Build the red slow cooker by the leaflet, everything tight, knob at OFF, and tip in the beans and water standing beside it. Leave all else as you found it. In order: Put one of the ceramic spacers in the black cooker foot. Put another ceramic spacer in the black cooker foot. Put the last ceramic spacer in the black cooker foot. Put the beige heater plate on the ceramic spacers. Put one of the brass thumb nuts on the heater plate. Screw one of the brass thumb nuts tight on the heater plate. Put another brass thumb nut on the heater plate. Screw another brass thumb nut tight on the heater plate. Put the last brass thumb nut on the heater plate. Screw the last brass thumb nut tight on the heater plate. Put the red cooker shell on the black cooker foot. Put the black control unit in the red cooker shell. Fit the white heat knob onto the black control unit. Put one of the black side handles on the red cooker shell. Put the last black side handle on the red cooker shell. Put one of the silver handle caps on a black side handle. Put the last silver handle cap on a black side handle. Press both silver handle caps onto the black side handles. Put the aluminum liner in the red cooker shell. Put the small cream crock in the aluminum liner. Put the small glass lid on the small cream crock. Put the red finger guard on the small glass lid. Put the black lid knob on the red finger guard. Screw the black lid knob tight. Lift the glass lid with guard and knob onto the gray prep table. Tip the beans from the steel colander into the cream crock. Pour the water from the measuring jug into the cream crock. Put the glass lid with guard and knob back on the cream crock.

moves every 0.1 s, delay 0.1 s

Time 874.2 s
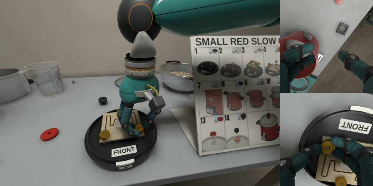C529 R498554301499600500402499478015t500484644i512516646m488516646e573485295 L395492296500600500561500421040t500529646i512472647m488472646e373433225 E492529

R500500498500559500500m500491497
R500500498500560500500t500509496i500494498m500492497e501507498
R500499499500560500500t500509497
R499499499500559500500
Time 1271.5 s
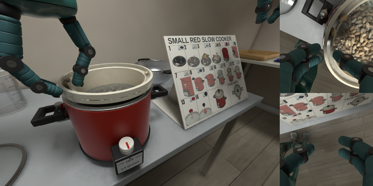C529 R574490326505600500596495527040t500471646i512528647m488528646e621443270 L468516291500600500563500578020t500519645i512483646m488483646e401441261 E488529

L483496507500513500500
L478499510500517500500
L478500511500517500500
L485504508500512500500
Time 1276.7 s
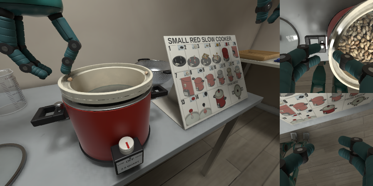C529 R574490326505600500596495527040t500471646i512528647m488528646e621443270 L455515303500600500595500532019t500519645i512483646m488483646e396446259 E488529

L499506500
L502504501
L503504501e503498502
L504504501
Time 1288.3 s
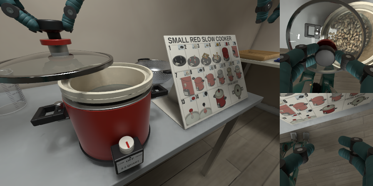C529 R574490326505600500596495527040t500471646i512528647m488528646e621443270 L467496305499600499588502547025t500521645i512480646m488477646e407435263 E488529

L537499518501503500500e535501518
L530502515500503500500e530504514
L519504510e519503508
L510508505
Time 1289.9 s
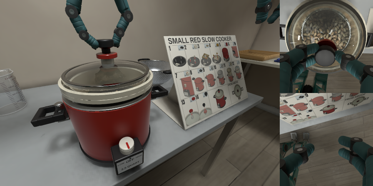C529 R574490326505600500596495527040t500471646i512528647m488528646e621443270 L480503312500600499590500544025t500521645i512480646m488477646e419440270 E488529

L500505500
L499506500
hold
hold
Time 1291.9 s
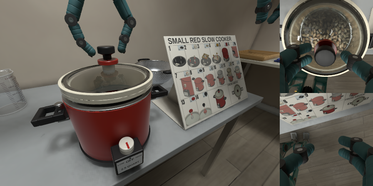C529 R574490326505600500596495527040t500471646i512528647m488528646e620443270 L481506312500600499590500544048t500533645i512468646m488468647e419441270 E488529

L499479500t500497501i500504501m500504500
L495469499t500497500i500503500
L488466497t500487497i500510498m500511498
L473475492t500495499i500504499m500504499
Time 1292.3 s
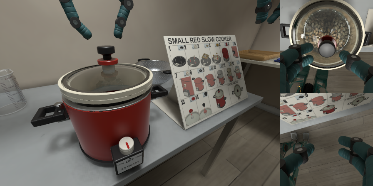C529 R574490326505600500596496527040t500471646i512528647m488528646e620443270 L479496312500600499590500543042t500530645i512471647m488471647e419438269 E488529

L457488488t500501500i500500501m500499500
L447496486t500505502i500497501
L444499486e457498472
L443501485
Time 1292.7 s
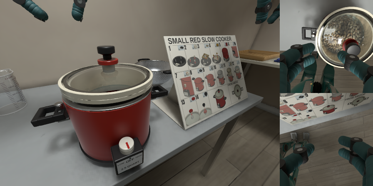C529 R574490326505600500596496527040t500471646i512528647m488528646e621443270 L460491307501600500590500544038t500528645i512473646m488473646e405435261 E488529

L443501485
L442500485
L443500485
L443501486
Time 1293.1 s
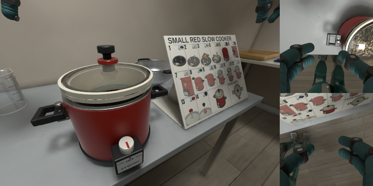C529 R574490326504600500596496527040t500471646i512528647m488528646e621443270 L436491300500600499590500544040t500529646i512472646m488472646e388436247 E488529

L444501486e475502462
L443500486
L444500486
L448502487500500500500
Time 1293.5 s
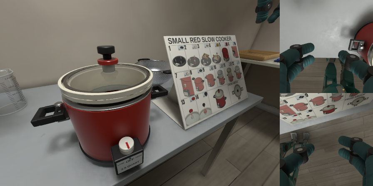C529 R574490326505600500596496527040t500471646i512528647m488528646e621443270 L408492293500600499590500544040t500529646i512472646m488472646e374438227 E488529

L456500489
L468500492
L479500494
L489500497500500501500
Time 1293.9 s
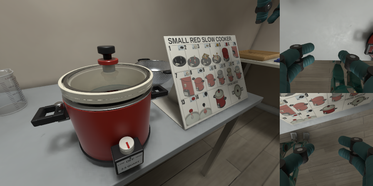C529 R574490326505600500596496527040t500471646i512528647m488528646e621443270 L394492289501600499590500544040t500529646i512472646m488472646e371440220 E488529

hold
hold
hold
hold
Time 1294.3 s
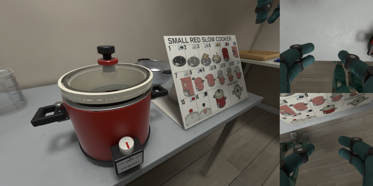C529 R574490326505600500596495527040t500471646i512528647m488528646e621443270 L392492289500600500590500544040t500529646i512472646m488472646e371440218 E488529

L500500500
hold
hold
hold
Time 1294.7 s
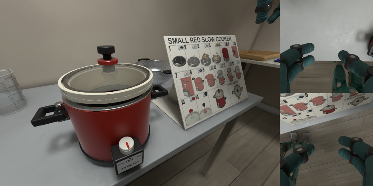C529 R574490326505600500596495527040t500471646i512528647m488528646e621443270 L392492289500600500590500544040t500529646i512472646m488472646e371440218 E488529

hold
hold
hold
hold
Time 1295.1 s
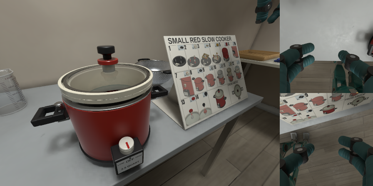C529 R574490326505600500596495527040t500471646i512528647m488528646e621443270 L392492289500600500590500544040t500529646i512472646m488472646e371440218 E488529

hold
hold
hold
hold
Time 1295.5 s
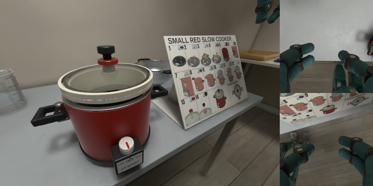C529 R574490326505600500596495527040t500471646i512528647m488528646e621443270 L392492289500600500590500544040t500529646i512472646m488472646e371440218 E488529

hold
hold
hold
hold
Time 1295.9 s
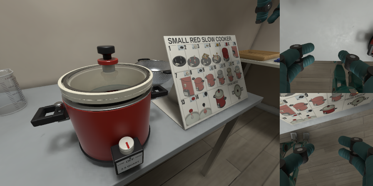C529 R574490326505600500596495527040t500471646i512528647m488528646e621443270 L392492289500600500590500544040t500529646i512472646m488472646e371440218 E488529

done
